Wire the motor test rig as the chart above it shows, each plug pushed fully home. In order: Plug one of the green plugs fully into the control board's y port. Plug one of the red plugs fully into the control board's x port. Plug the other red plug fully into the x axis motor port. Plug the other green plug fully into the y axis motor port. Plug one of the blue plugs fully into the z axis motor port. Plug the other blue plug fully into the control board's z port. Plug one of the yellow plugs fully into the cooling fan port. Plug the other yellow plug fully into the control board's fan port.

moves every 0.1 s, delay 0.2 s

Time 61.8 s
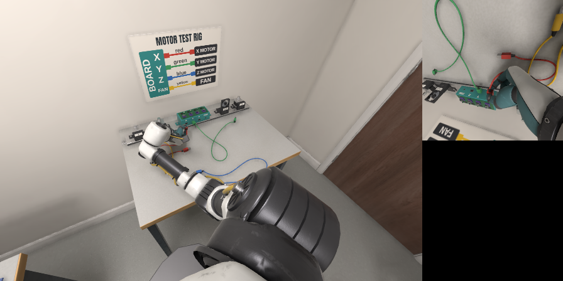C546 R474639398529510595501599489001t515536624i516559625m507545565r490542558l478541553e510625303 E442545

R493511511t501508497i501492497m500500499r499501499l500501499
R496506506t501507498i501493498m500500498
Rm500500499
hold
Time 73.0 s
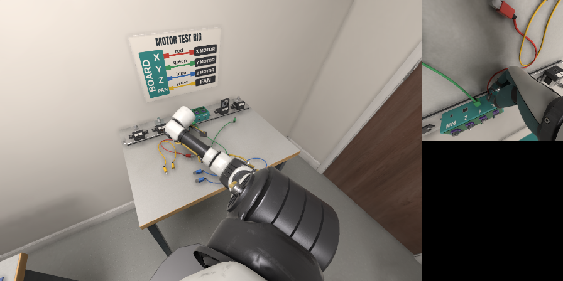C546 R474649412514543589446579470000t516536625i517551626m506545563r490543556l478542551e527616319 E442545

R501498499i504476489
R501499499t501519493i502484493m500499503r500499502l500499501
Rt500504498i500501499m500498507r500499503l501498505
Rt499493499i497514500m500499507r500498508l501499506
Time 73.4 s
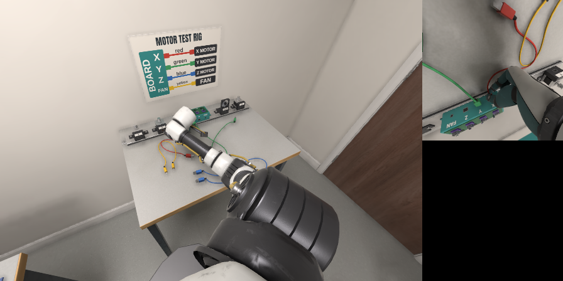C546 R474649411513543589446579470000t515536625i517551626m506545563r490543556l478542551e529616318 E442545

Rt498491499i493516499m500500506r500498507l501498507
Rt498491500i495513499m500500506
Ri498505500m500499503r500499503
R500497498t500499500i499500500m500500502l500500501
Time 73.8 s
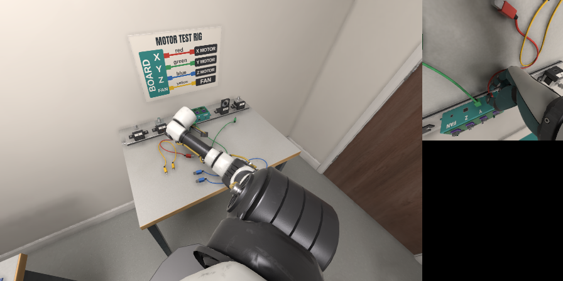C546 R475649411513543589446579470009t515530624i516564625m506544571r490541564l479539558e529616317 E442545

R500497497
R499493490
R497488480500500501500i500499500
R495479471499500503500
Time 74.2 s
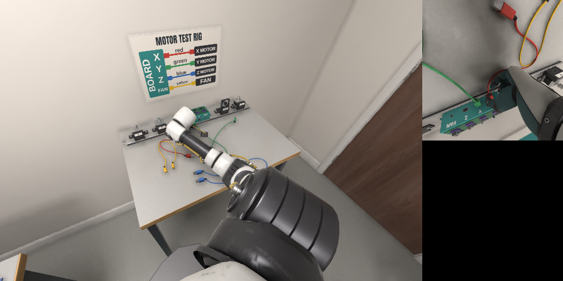C546 R474649411513543589446579470013t515527624i515567625m506543574r490540566l478539559e530616317 E442545

R494471465497500505500
R493464460496500507500
R493463459496500508500
R495474472
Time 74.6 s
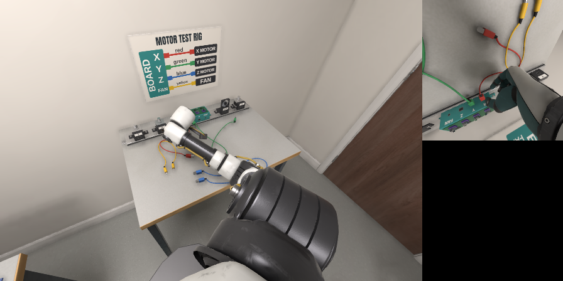C546 R472641399511546588443575468013t515527624i515566625m506543574r490540566l478539559e535616316 E442545

R498488488498500502500
R499497498
hold
hold
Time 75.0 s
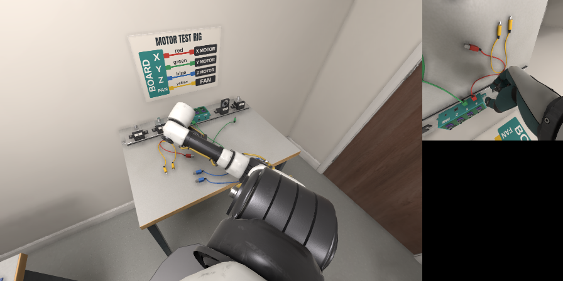C546 R471633390508549587438571466013t515527624i515566625m506543574r490540566l478539559e542614318 E442545

hold
R500498497501507501500i500501500
R499497495501514502500
R499497493501521503500
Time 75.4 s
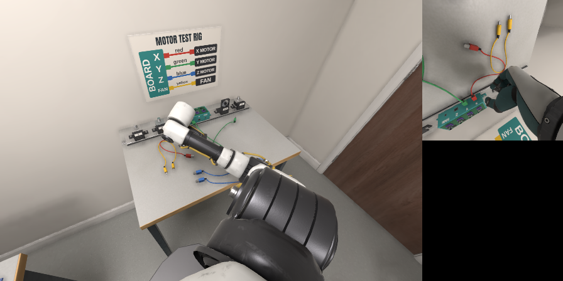C546 R471633390508549587438571466013t515527624i515566625m506543574r490540566l478539559e542613318 E442545

R499496492501525504500
R499496491502528505500
R499496491503528505500
R500496491503528505500
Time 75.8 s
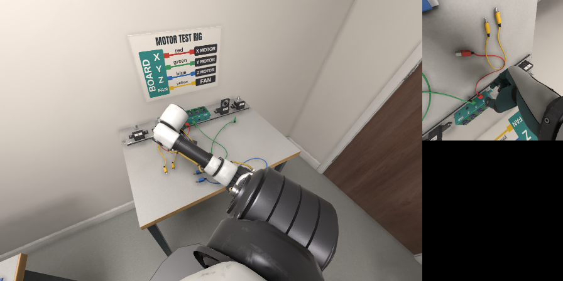C546 R472632388527549583429568483013t515527624i515567625m506544574r490540566l478539559e533619313 E442545

R501496492504528505500
R501496492505528505500
R501496492505527506500
R501496492506527506500
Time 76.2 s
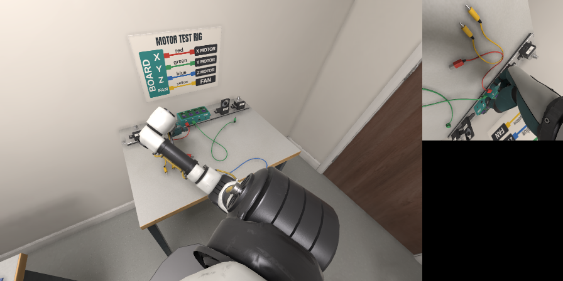C546 R473631384556550566424562518013t515527624i515567625m506544574r490540566l478539559e519624307 E442545

R501496492507527506500
R502496492508526506500
R502495492509526506500
R503496492510526506500
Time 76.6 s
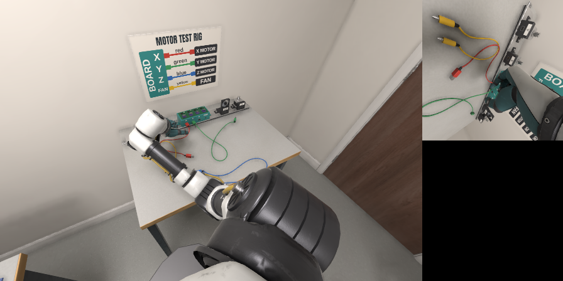C546 R474631381573551546431553550013t515527624i515567625m506544574r490540566l478539559e509625303 E442545

R503496492511526506500
R503496492512525505500
R502496493513524505500
R502497493514524505500
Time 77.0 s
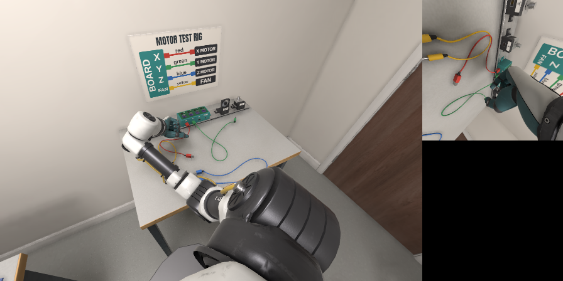C546 R476630378581553526450538578013t515527624i515567625m506544574r490540566l478539559e503624301 E442545

R503497494515523506500
R503498493517522506500
R503499493517522505500
R504501491516521504500
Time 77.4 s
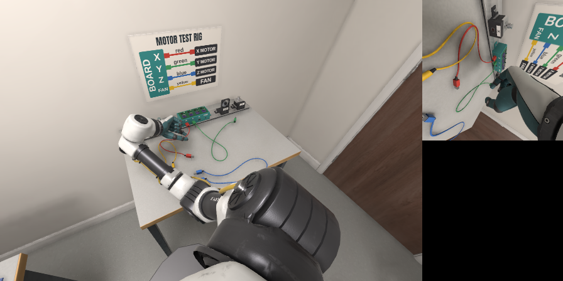C546 R477629375582556509477518595013t515527624i515567625m506544574r490540566l478539559e499623300 E442545

R505505489513518504500
R504516491507513503500
R502523495500509502500
R501518498
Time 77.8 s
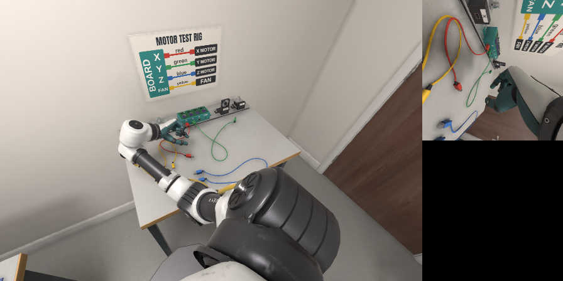C546 R478631371580561499502498600013t515527624i515567625m506544574r490540566l478539559e497623299 E442545

hold
hold
hold
hold
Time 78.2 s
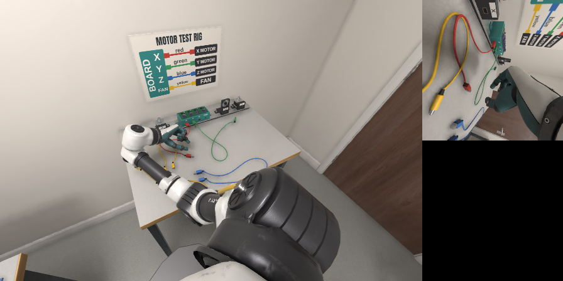C546 R479638370579561494508500600013t515527624i515567625m506544574r490540566l478539559e497623298 E442545

R500515499500501500500
R499531499
R499536498
R499529499500500501500
R500522499
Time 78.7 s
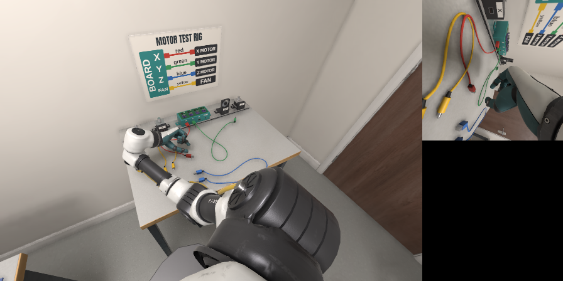C546 R478644371579561493509500600013t515527624i515567625m506544574r490540566l478539559e497623298 E442545

R501517499
R501510498
hold
hold
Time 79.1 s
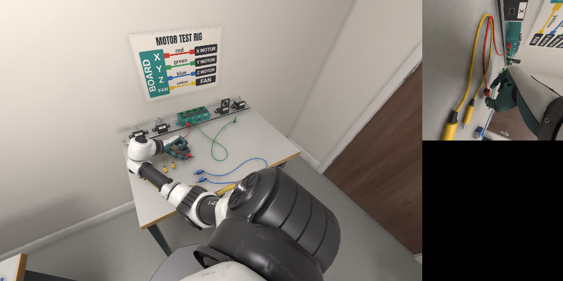C546 R478654370578562493509500600013t515527624i515567625m506544574r490540566l478539559e497624296 E442545

hold
hold
Rt500504500i500495500
hold
Ri500495500
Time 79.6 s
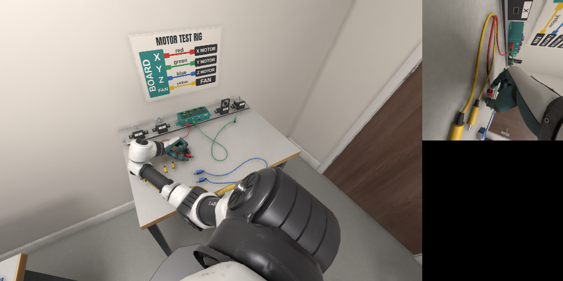C546 R478655370578562493509500600013t515527624i515567625m506544574r490540566l478539559e497624296 E442545

Rt500503500i500495500
R500498499i501495500
Rt500503500i501495500
Rt500503500i501495500
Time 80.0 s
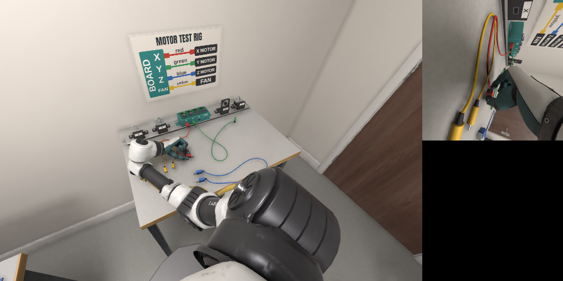C546 R478655370578562493509500600005t515532624i515560626m506544574r490540566l478539559e497624296 E442545

Rt500503500i500498500
Rt500502499i500496498
Rt501507498i501492497m500500498r500501498l501500498
Rt501510497i502489496m500500497r500500497
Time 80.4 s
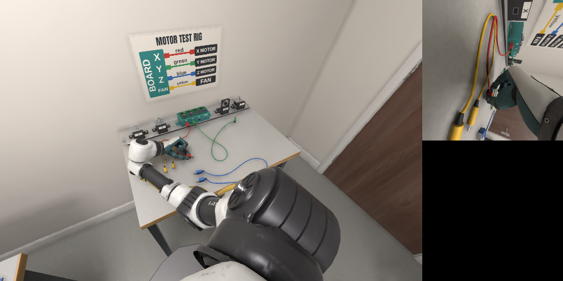C546 R478655370578562493509500600002t515533624i516558626m506544574r490540566l478539559e497624296 E442545

Ri502491497m500500497l501501497
Rt501510497i502490497m500500497r500500497
Rm500500497r500500497l501501498
Rm500500497r500500497l500500498
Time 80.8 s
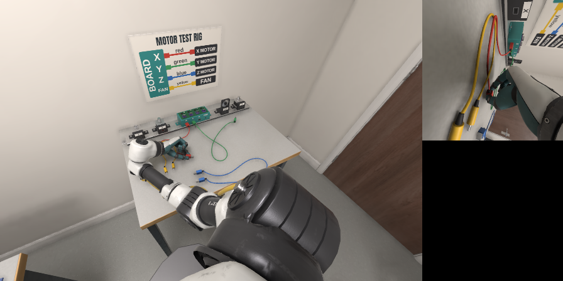C546 R478655370578562493509500600001t515534624i516556625m506544571r490540563l479539557e497624296 E442545

Rm500500497r500500497l500500498
hold
R500498499t501512496i501488495m500500497r500501497l500501498
R500493499t502514495i502486494m500500497l500501498
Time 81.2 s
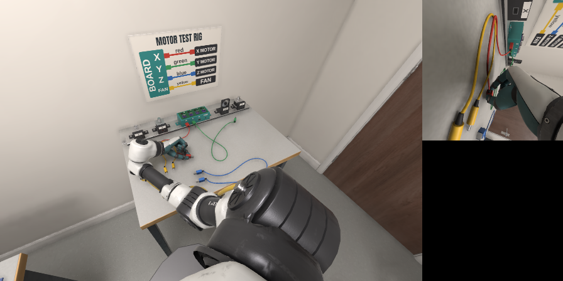C546 R478655370578562493509500600001t515534624i517556626m506544567r490540560l479540554e497624296 E442545

R501488499m500500497l500501498
R501482498t502515495m500501498r500501499
R503479495m500501498r500501499l500501499
R509477486501498499500
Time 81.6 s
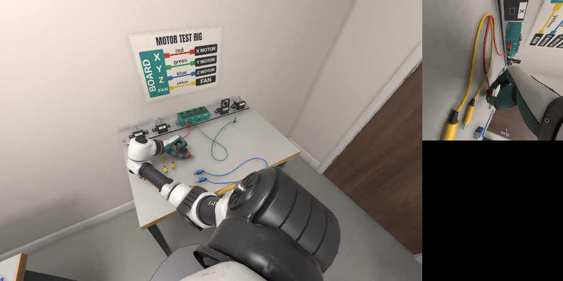C546 R478653370578562493509500600001t515534624i517556625m506544564r490541557l478541552e497624296 E442545

R517478476501495499500
R525482465501493499500r499501499
R529484460502493499500
R530486457502493499500
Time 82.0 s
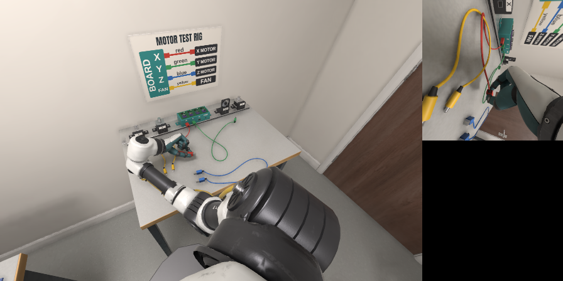C546 R482646366579561496506499600001t515534624i517556625m506545563r490542556l478542551e502627293 E442545

R529486458502494499500
R525488464501496500500
R520490472500498500500
R511494484
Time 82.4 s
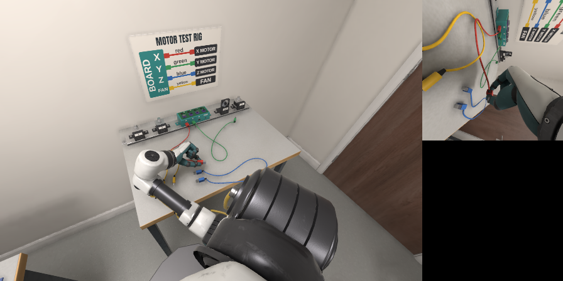C546 R495640349579561506495496600001t515534624i517556625m506545562r489542556l478542551e516634280 E442545

R504497493500500499500
hold
hold
hold
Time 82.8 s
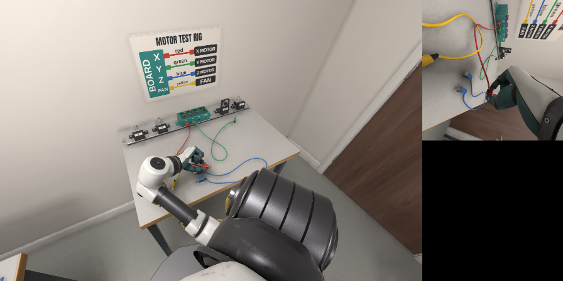C546 R499638344579561507494496600001t515534624i517556625m506545562r489542556l478542551e522636274 E442545

hold
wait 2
R499499499
hold
R499499499
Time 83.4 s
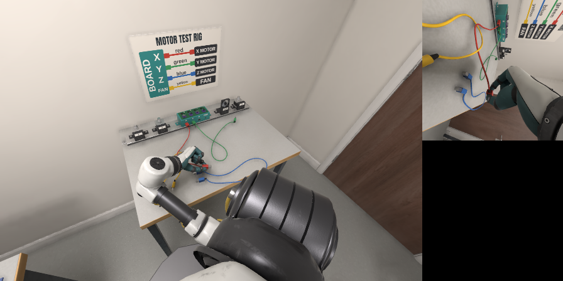C546 R499638344579561507494496600001t515534624i517556625m506545562r489542556l478542551e522636274 E442545

hold
hold
R494499503496496497500
R489499507491491493500
R483499511486486488500t503515495r500501500
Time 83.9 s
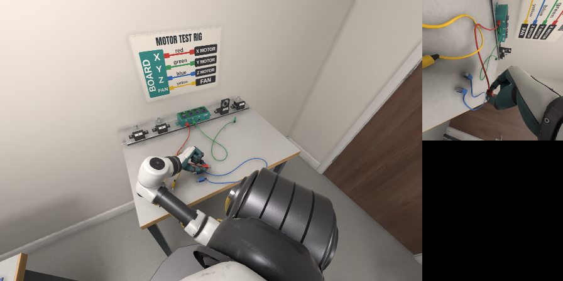C546 R499638344579561507494497600001t515534624i517556625m506545562r489542556l478542551e521636274 E442545

R480499512484483486500
R478500513483482485500
R478500513483481485500
R478500514484480484500
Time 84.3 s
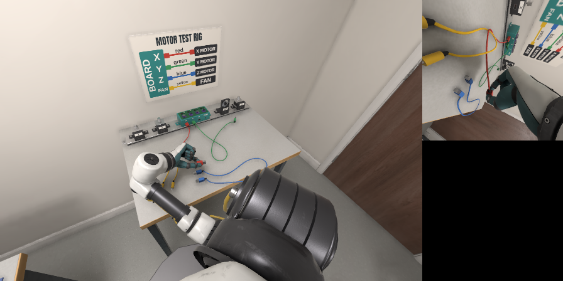C546 R492638349586549513476518595001t516534624i517556625m506545562r490543556l478542551e516635276 E442545

R479499513484480484500
R479499513484480484500
R480499513485480484500
R480499512486480484500
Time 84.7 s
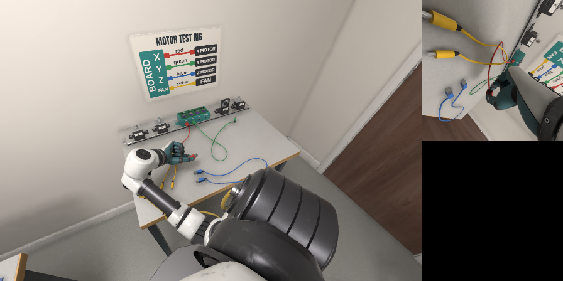C546 R484638355590533527460545580001t516534624i517556625m506545562r490543556l478542551e508633279 E442545

R480499512486479484500
R480498512486479484500
R480498513486479484500
R480498513487478484500
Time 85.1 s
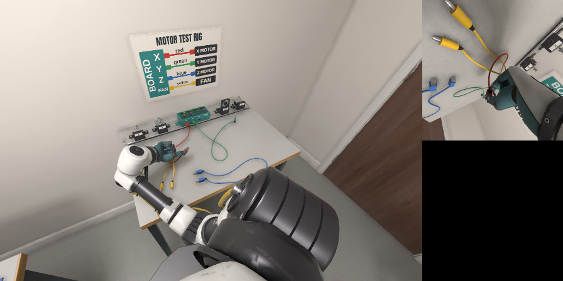C546 R475638361586520547454569556001t516534624i517556625m506545562r490543556l478542551e502631280 E442545

R481498512488478484500
R481498512488477484500
R482497513488478484500t501514495i502485494
R482497514489477484500
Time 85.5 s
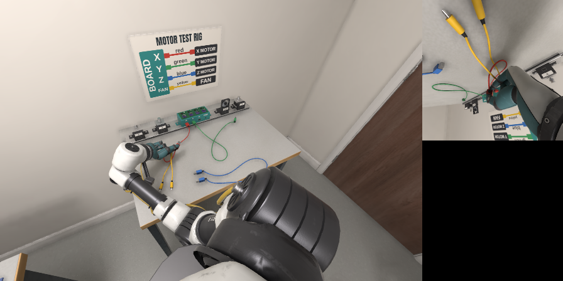C546 R468637366575512565458584533001t516534624i517556625m506545562r490543556l478542551e498629282 E442545

R482497514490477484500
R482497513491477484500
R482497513491476483500
R482498514491476483500
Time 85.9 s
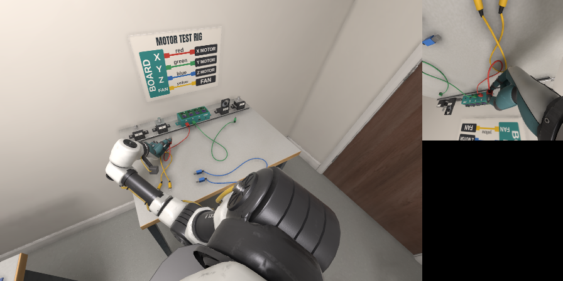C546 R458637373551508586474596506001t515534624i517556625m506545562r490543556l478542551e495628284 E442545

R483499515492477484500
R484504516494481488500
R485509517496487492500
R487513518498493496500
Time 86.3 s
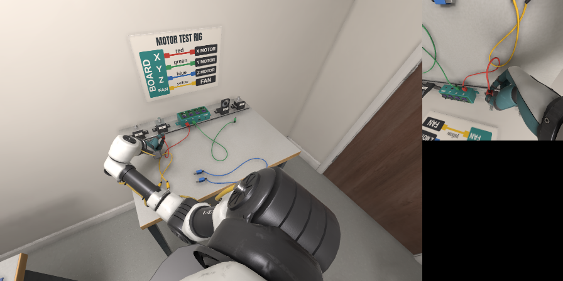C546 R450637379524510597498599490001t515534624i517556625m506545562r490543556l478542551e492626287 E442545

R489516518
R491516515
R493513511
R497506505
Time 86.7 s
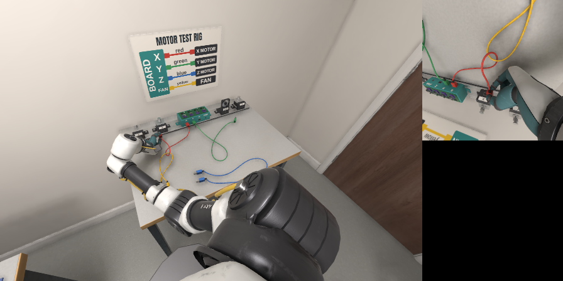C546 R445643387516511598504599488001t515534624i517556625m506545562r490543556l478542551e490623292 E442545

hold
R501498499
hold
hold
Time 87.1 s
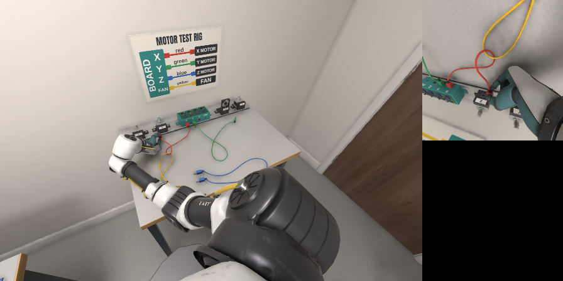C546 R443646389516511598504599488001t515534624i517556625m506545562r490543556l478542551e488621294 E442545

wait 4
R501497498
hold
hold
R500498499
hold
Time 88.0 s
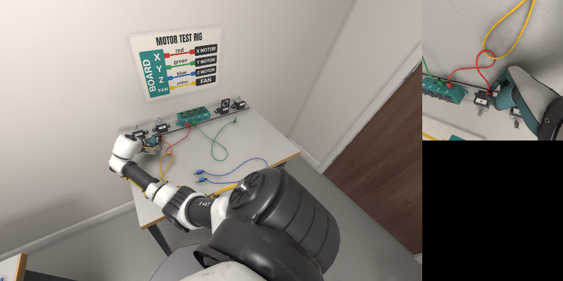C546 R443646389516512598504599488001t515534624i517556625m506545562r490543556l478542551e488621294 E442545

R504499503500501501500
R511502509500502502500
R514504513500502503500
R511504513499501503500
R505502509
R502499503500500501500
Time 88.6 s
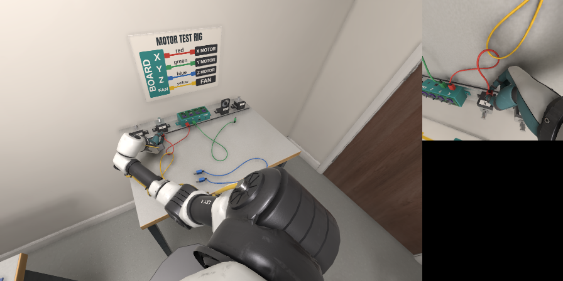C546 R447647393517512598501599487001t515534624i517556625m506545562r490543556l478542551e490621296 E442545

hold
hold
R500498499
hold
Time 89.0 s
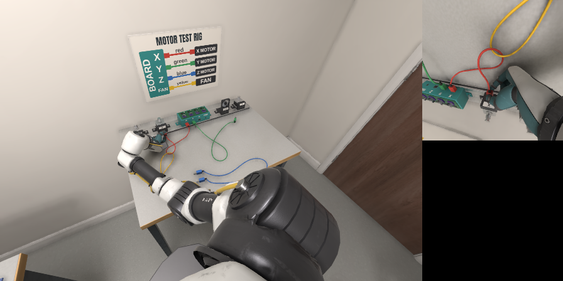C546 R448649395517513598499599487001t515534624i517556625m506545562r490543556l478542551e491621298 E442545

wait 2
R499498500t502515495
R499498502i502484494
R498498503
R499498503t502516495
